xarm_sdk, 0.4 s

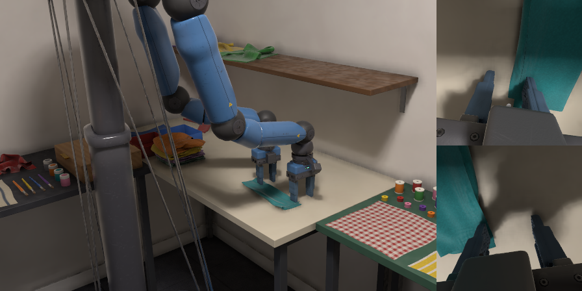R 481 -92 16, 0 0 -100, 98 19 0, 58. L 435 82 15, 0 1 -100, -100 -4 0, 40. Base. Camera -301 -1428 766, 32 88 -34, 93 -36 -5
right.set_servo_cartesian([480.8, -92.3, 16.2, 180.0, -0.3, 100.9])
right.set_gripper_position(524)
left.set_servo_cartesian([434.5, 81.9, 14.5, 179.9, 0.3, -87.5])
left.set_gripper_position(359)
base.move(0.0, 0.0, 0.0)

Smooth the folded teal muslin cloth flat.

right.set_servo_cartesian([480.9, -95.4, 16.1, 180.0, -0.1, 100.9])
left.set_servo_cartesian([434.5, 82.0, 14.1, 179.9, 0.3, -87.5])
base.move(0.0, 0.1, 0.0)
